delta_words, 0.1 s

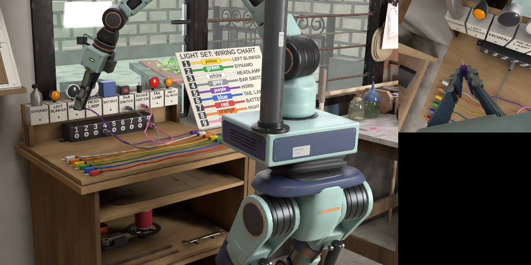R -350 363 1676, -41 91 12, 28 0 96, 12. Camera 530, 0 26 97, 100 -1 0

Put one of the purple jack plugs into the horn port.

R right 6 up 2 away 17 cw 15 close 12
